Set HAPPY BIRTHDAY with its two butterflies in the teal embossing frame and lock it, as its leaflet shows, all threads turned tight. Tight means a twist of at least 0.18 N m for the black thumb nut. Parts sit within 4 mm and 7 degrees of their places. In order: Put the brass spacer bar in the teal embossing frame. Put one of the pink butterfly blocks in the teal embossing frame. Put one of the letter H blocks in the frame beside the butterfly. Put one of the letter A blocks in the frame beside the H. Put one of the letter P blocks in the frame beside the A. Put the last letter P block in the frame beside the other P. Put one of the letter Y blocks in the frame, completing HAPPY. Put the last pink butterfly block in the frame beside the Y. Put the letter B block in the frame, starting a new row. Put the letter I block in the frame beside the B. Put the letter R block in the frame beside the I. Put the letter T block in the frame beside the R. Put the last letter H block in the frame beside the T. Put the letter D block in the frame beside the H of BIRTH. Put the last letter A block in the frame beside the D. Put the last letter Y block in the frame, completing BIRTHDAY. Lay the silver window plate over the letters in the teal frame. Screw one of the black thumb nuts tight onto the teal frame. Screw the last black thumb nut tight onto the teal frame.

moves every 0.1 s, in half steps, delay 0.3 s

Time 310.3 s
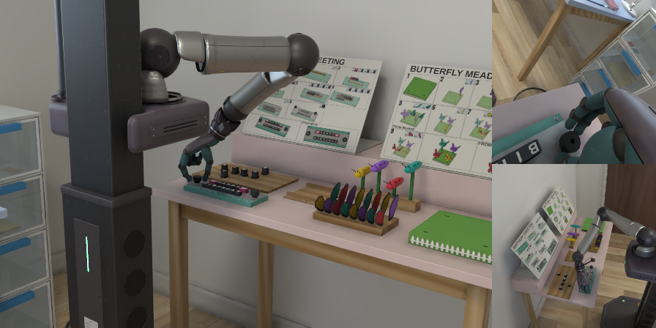C516 R463637705500600501400500503029t515525624i523569625m507569625r490540566l479538559e530540643

R499500498499438498500t500505500i500497500m500495500
R499498498500464500500t500505500i500497500m500495500
Rt500500499i500497501m499500500
R500498497500498500500t499500500i500496501m500501500
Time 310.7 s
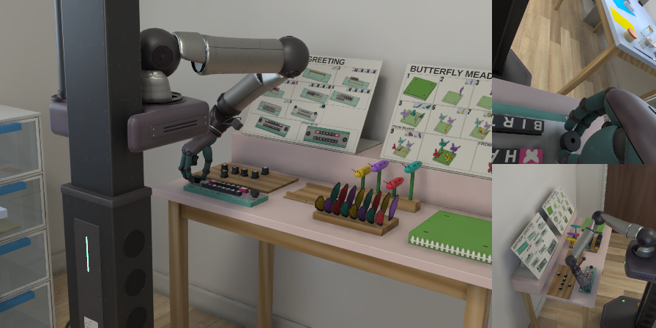C516 R464637705500600501414501449022t515528625i523566625m507565625r490540566l478539559e525542654

R500500497499504498500t499504499i500500499m500498499
Rt501519494i499494497m500490496r500500498l501500499
R500500497500506500500t503530489i498489495m499485494r500500497l501500497
R500498497500512500500i498488496r500500497
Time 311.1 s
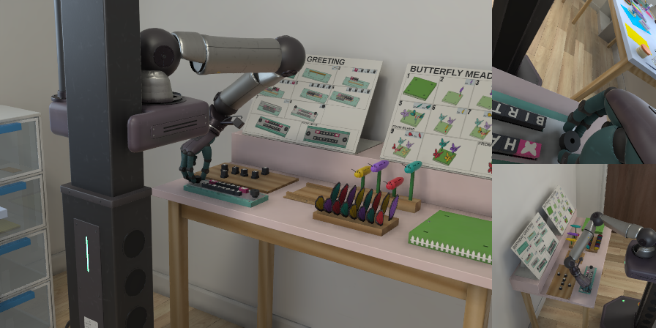C516 R463637705500600501420500440021t515528625i524563626m506564625r490540566l478539559e523543658

R499498496500524500500r500500497l501500497
R498498497500538500500t504529488i498488496m500486494r500500497
R498498497501552502500t506533486i498487496m500484493r500500497l500500498
R499498498501558502500t507536483i498485494m499482491r500500497l500500498e523504448
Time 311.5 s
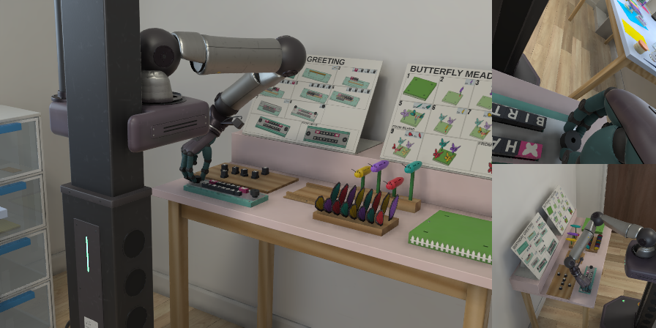C516 R464637705500600501417501444016t514531624i523562624m506563625r490540563l479539557e523542658

R499498498501562502500t509538482i498484494m499481491l500501498
R497498500500562500500t511538482i497485494r500501497l500501498
R497498500500564500500t513537482l500501498
R497498500500564500500
